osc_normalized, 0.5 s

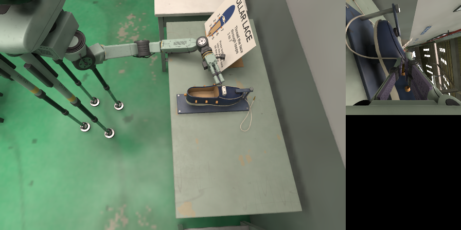R 939 52 123, 50 -87 -1, -18 -12 98, 5. Base. Camera 809 -526 1024, -7 35 -93, 98 21 0

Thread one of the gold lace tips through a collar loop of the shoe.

[-0.003, -0.025, -0.004, -0.013, -0.007, -0.101, 1.00, 0.000, 0.000, 0.000]
